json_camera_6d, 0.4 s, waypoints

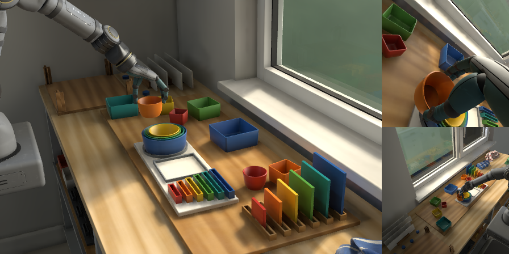R -121 -81 1478, 5 92 40, 100 -6 1, 67, tips 13 0 105, 18 79 106, 3 80 105. Base. Camera 651, -4 -92 -39
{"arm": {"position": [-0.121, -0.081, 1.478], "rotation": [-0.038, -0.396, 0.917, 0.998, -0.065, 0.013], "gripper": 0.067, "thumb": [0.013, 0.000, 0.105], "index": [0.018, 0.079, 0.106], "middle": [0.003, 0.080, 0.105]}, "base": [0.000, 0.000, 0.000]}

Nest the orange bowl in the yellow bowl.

{"arm": {"position": [-0.080, -0.053, 1.412], "rotation": [0.128, -0.399, 0.908, 0.990, 0.002, -0.139], "gripper": 0.052, "thumb": [0.013, 0.013, 0.105], "index": [0.018, 0.072, 0.106], "middle": [0.003, 0.075, 0.105]}, "base": [0.000, 0.000, 0.000]}
